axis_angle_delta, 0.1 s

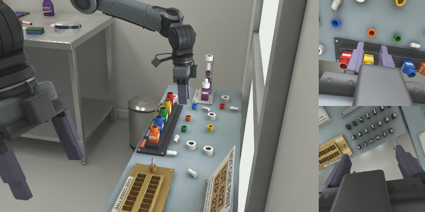R 380 -275 272, 34 -1 -94, 0 -100 0, 94. L 292 390 88, 8 2 -100, 27 -96 1, 34. Base. Camera 713 -544 586, -43 78 -46, 87 49 1

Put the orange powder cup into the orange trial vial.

right position: 0.0 0.0 0.0
left position: 1.4 0.5 -3.0; rotation: -0.21 0.98 -0.02 3.9
base: 0.0 0.0 0.0
